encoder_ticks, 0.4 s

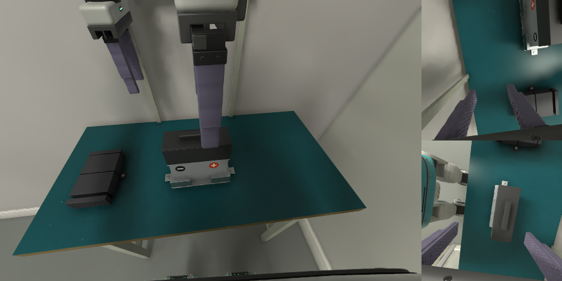R joints 122 13 -84 90 122 -102 -12, 362 -5 281, -1 -1 -100, 100 7 -1, 128. L joints 117 24 -103 63 -67 100 -48, 555 180 232, 0 0 -100, -100 -7 0, 60. Torso joints 348. Base. Camera 148 -4 444, 66 -3 -75, -5 -100 0
3437,2192,1093,3072,3440,885,1916,128,3380,2317,878,2762,1281,3185,1507,60,348,0,0,2048

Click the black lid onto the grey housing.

done
